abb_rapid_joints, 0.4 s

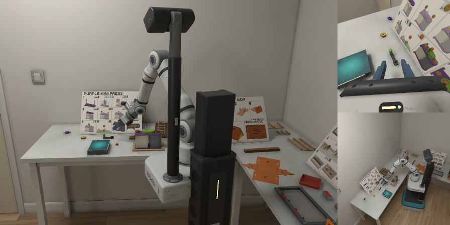R joints -16 34 118 118 30 33, 605 264 88, 46 60 -65, 79 -61 0, 42. Torso joints 443. Base. Camera -1053 567 711, 88 -36 -30, -37 -93 1
MoveAbsJ [-16.4,33.9,118.3,118.3,30.1,33.0], vmax, fine, tool0;
g_MoveTo 42.1;
Set_torso [443.4];
Set_base [0.0,0.0,0.0];

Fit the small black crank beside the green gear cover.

MoveAbsJ [-16.8,36.8,117.2,123.1,31.4,28.7], vmax, fine, tool0;
